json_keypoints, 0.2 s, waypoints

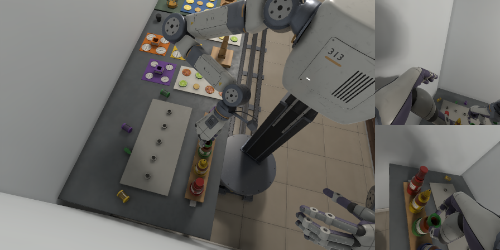R 365 -188 138, -2 6 -100, 97 -22 -3, 17, tips 15 25 124, 15 68 125, 7 45 63, -10 42 56, -22 41 51. L 425 113 414, -9 -85 -52, -85 34 -41, 96, tips 15 11 123, 21 -104 125, 4 -104 125, -13 -105 122, -28 -103 103. Base. Camera 662 -72 860, -37 -27 -89, -67 74 5
{"right": {"points": [367.4, -194.5, 258.3, 347.2, -183.5, 139.1, 382.9, -191.6, 137.9], "thumb": [15.1, 24.8, 124.0], "index": [14.7, 68.2, 125.4], "middle": [6.8, 44.6, 62.5], "ring": [-9.8, 42.1, 56.3], "little": [-22.0, 41.4, 51.0]}, "left": {"points": [434.9, 215.2, 475.7, 375.6, 132.6, 389.6, 473.7, 93.6, 437.5], "thumb": [15.1, 10.9, 123.4], "index": [21.1, -103.7, 124.9], "middle": [4.0, -104.4, 125.3], "ring": [-12.5, -104.9, 121.6], "little": [-28.2, -103.2, 102.9]}, "base": [0.0, 0.0, 0.000]}

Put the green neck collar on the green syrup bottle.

{"right": {"points": [367.2, -193.7, 258.1, 354.1, -185.2, 138.6, 376.0, -190.1, 138.0], "thumb": [16.4, 38.2, 121.0], "index": [17.2, 55.3, 121.8], "middle": [6.8, 44.6, 62.4], "ring": [-9.9, 41.8, 56.3], "little": [-21.5, 41.0, 51.3]}, "left": {"points": [434.9, 215.0, 475.8, 375.5, 132.4, 389.6, 473.7, 93.3, 437.5], "thumb": [15.1, 11.3, 123.5], "index": [21.1, -103.4, 124.5], "middle": [3.9, -104.6, 125.3], "little": [-28.2, -103.3, 103.2]}, "base": [-0.3, 0.3, -0.001]}
